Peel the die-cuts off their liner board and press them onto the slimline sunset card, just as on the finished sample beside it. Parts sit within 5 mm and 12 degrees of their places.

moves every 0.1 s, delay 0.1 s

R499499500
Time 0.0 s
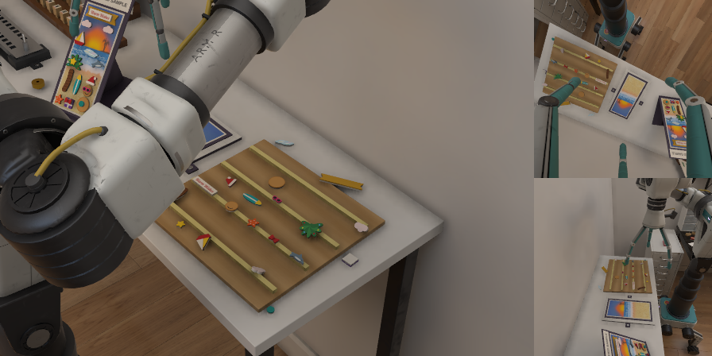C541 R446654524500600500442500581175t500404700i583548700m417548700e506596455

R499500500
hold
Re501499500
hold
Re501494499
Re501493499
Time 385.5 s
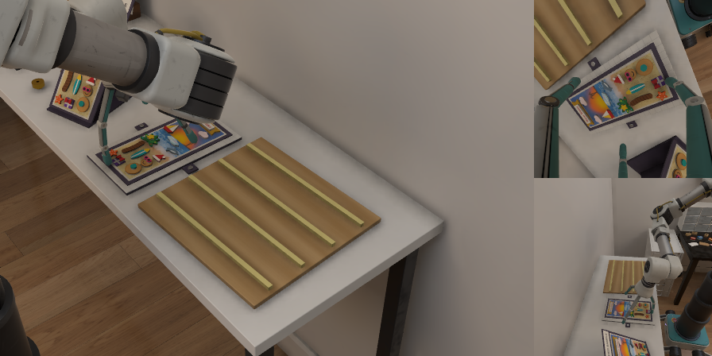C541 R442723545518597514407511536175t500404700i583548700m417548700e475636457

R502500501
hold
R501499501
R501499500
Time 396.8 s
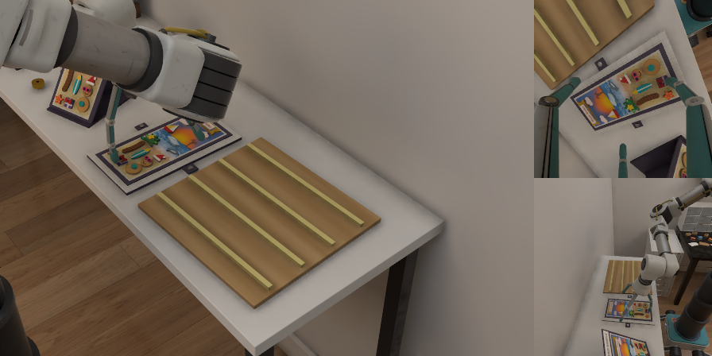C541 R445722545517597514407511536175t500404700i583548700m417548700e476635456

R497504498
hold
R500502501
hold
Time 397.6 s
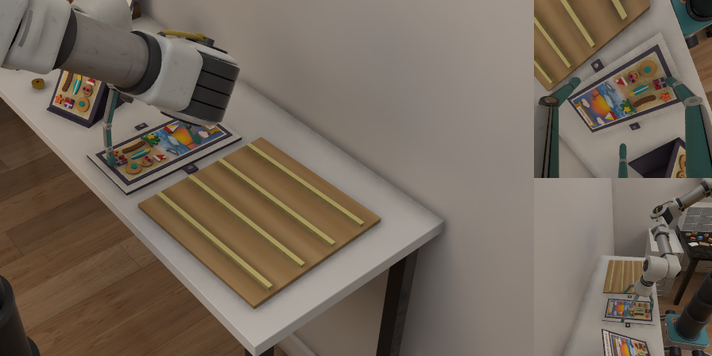C541 R445723544518597514407511536175t500404700i584548700m417548700e476636456

hold
Ri500500499
hold
hold
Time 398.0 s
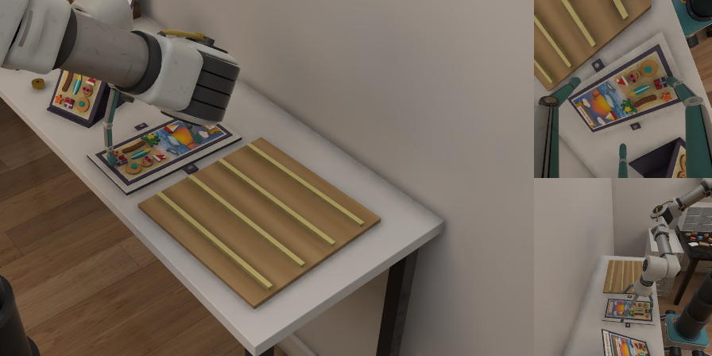C541 R445723544517597514407511536175t500404700i583548700m417548700e476636456

hold
R498497500
R498495500e503496501
R501494501e504495502
R504494503
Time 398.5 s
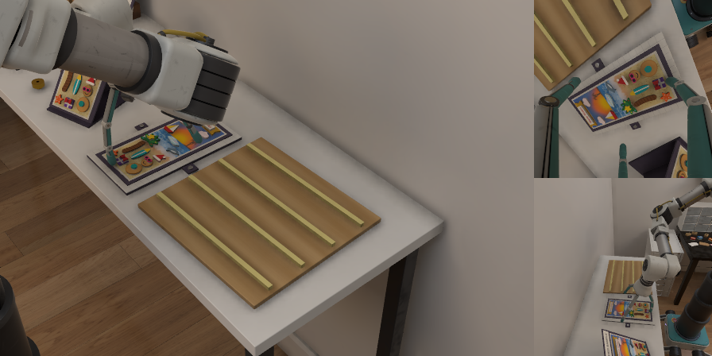C541 R445722544517597514407511536175t500404700i584548699m417548700e476635456

R506496505
R507498505
R504501504
R502502502
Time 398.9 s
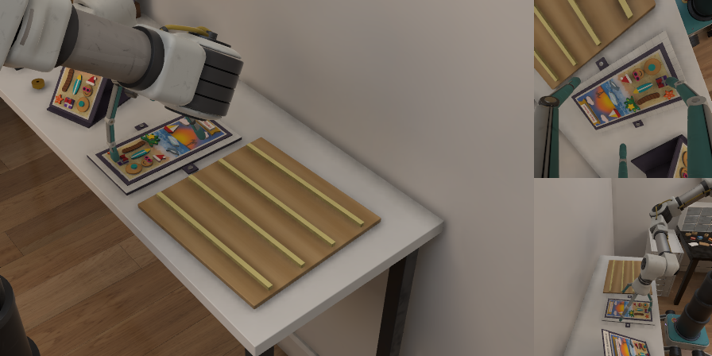C541 R447721546518597514407511536175t500404700i584548699m417548700e477634456

hold
R499501500
R499501500
hold
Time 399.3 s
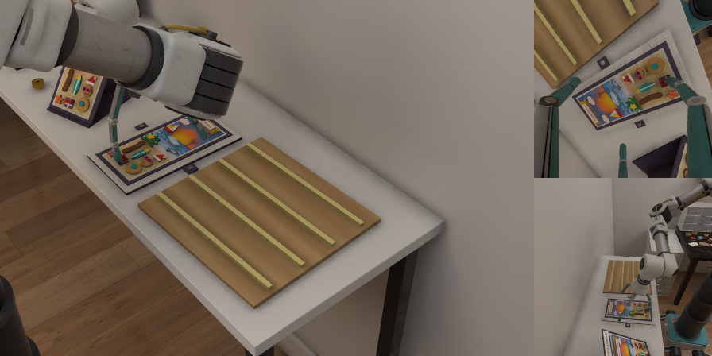C541 R447722546517597514407511536175t500404700i584548699m417548700e477634456

hold
hold
Ri500500501
R498500500
hold
hold
R499501500
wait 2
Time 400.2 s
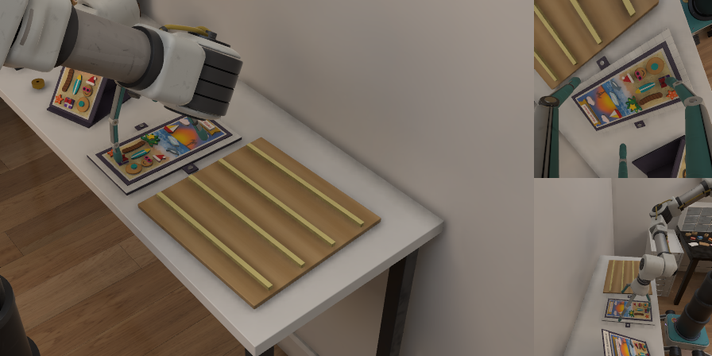C541 R447722546517598514407511536175t500404700i583548700m417548700e477634457

hold
hold
Ri500500499
hold
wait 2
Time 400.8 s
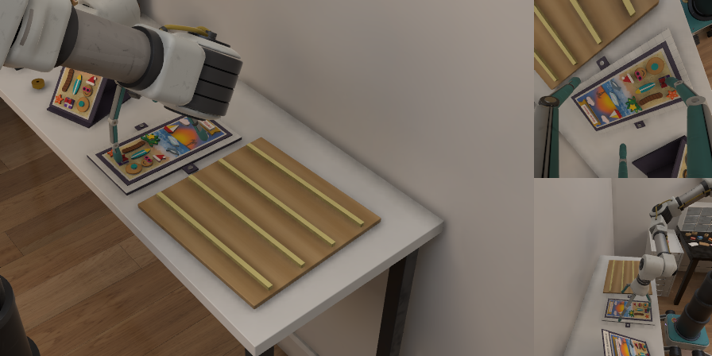C541 R447723546517598514407511536175t500404700i583548699m417548700e477634456

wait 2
R499501500
hold
Ri500501501
hold
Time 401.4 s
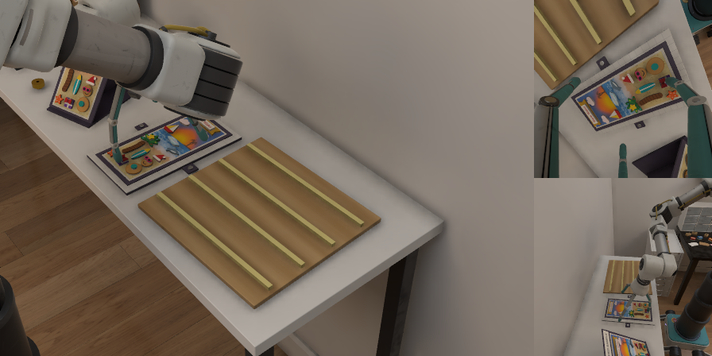C541 R447723546517598514407511536175t500404700i583548699m417548700e477634456

hold
hold
R499502501
hold
hold
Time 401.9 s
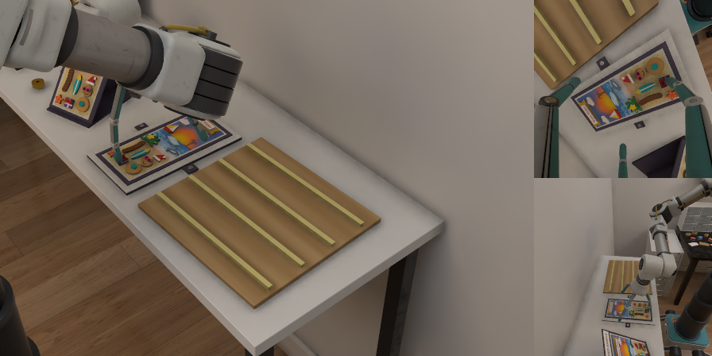C541 R447723546516598514407511536175t500404700i583548700m417548700e477634457

R498502500
hold
R498503500i500500499
hold
Ri500501499
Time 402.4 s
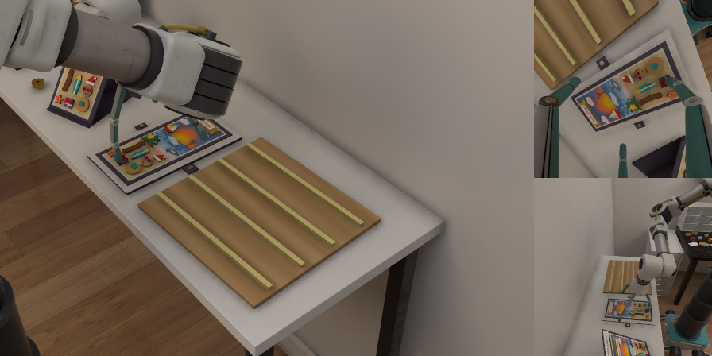C541 R447723546516598513407511535175t500404700i583548699m417548700e477634457

hold
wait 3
Ri500502501
R499502500
hold
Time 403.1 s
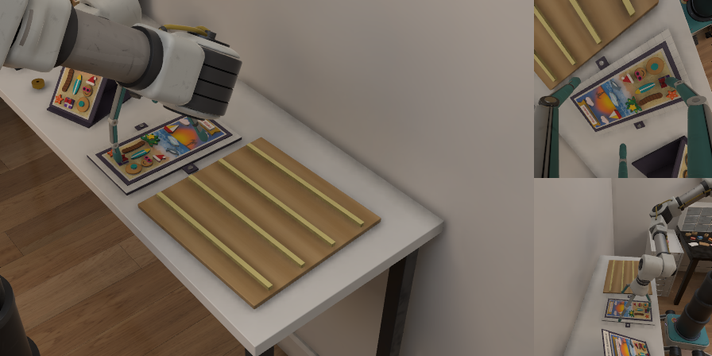C541 R447723546516598513407510535175t500404700i583548700m417548700e477634457

hold
Ri501502500
hold
R498502500
